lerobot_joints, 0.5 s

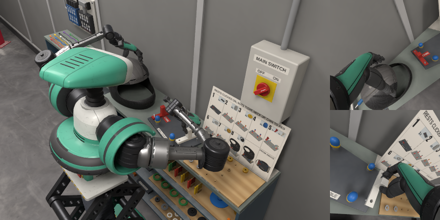R joints 84 39 -90 117 40 -88 92, 483 -70 114, -1 0 -100, 98 -20 -1, 19, tips 15 29 124, 24 62 126, 7 63 125, -10 42 56, -22 42 51. L joints 93 91 -65 115 89 -73 15, 464 379 311, -1 1 -100, -99 16 1, 96, tips 15 12 123, 21 -106 124, 4 -106 125, -13 -107 122, -28 -104 102. Torso joints 233. Base. Camera -300 -809 1095, 50 60 -62, 76 -65 0
{"right_j1.pos": 84.2, "right_j2.pos": 38.6, "right_j3.pos": -89.9, "right_j4.pos": 117.4, "right_j5.pos": 40.1, "right_j6.pos": -88.3, "right_j7.pos": 92.1, "right_grip.pos": 19, "right_thumb_x.pos": 15.0, "right_thumb_y.pos": 28.9, "right_thumb_z.pos": 124.1, "right_index_x.pos": 23.5, "right_index_y.pos": 62.1, "right_index_z.pos": 125.9, "right_middle_x.pos": 6.8, "right_middle_y.pos": 62.6, "right_middle_z.pos": 125.2, "right_ring_x.pos": -10.0, "right_ring_y.pos": 42.2, "right_ring_z.pos": 56.2, "right_little_x.pos": -21.9, "right_little_y.pos": 41.7, "right_little_z.pos": 51.0, "left_j1.pos": 92.7, "left_j2.pos": 91.2, "left_j3.pos": -64.7, "left_j4.pos": 114.7, "left_j5.pos": 88.9, "left_j6.pos": -72.9, "left_j7.pos": 15.5, "left_grip.pos": 100, "left_thumb_x.pos": 15.1, "left_thumb_y.pos": 12.0, "left_thumb_z.pos": 123.1, "left_index_x.pos": 21.1, "left_index_y.pos": -105.7, "left_index_z.pos": 124.2, "left_middle_x.pos": 4.0, "left_middle_y.pos": -106.2, "left_middle_z.pos": 125.3, "left_ring_x.pos": -12.5, "left_ring_y.pos": -106.9, "left_ring_z.pos": 121.6, "left_little_x.pos": -28.1, "left_little_y.pos": -104.4, "left_little_z.pos": 102.2, "t1.pos": 232.5, "forward.pos": 0.0, "left.pos": 0.0, "turn_left.pos": 0.0}

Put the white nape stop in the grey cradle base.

{"right_j1.pos": 82.6, "right_j2.pos": 39.1, "right_j3.pos": -90.7, "right_j4.pos": 117.2, "right_j5.pos": 37.7, "right_j6.pos": -86.8, "right_j7.pos": 93.4, "right_grip.pos": 4, "right_thumb_x.pos": 17.9, "right_thumb_y.pos": 51.3, "right_thumb_z.pos": 116.4, "right_index_x.pos": 21.5, "right_index_y.pos": 49.2, "right_index_z.pos": 121.7, "right_middle_x.pos": 6.1, "right_middle_y.pos": 52.6, "right_middle_z.pos": 121.1, "right_ring_x.pos": -10.5, "right_ring_y.pos": 41.7, "right_ring_z.pos": 56.6, "right_little_x.pos": -21.6, "right_little_y.pos": 41.8, "right_little_z.pos": 51.1, "left_j1.pos": 92.7, "left_j2.pos": 91.2, "left_j3.pos": -64.7, "left_j4.pos": 114.7, "left_j5.pos": 88.9, "left_j6.pos": -72.9, "left_j7.pos": 15.4, "left_grip.pos": 100, "left_thumb_x.pos": 15.1, "left_thumb_y.pos": 12.0, "left_thumb_z.pos": 123.1, "left_index_x.pos": 21.1, "left_index_y.pos": -105.7, "left_index_z.pos": 124.2, "left_middle_x.pos": 4.0, "left_middle_y.pos": -106.2, "left_middle_z.pos": 125.3, "left_ring_x.pos": -12.5, "left_ring_y.pos": -106.9, "left_ring_z.pos": 121.6, "left_little_x.pos": -28.1, "left_little_y.pos": -104.4, "left_little_z.pos": 102.2, "t1.pos": 232.5, "forward.pos": 0.0, "left.pos": 0.0, "turn_left.pos": 0.0}
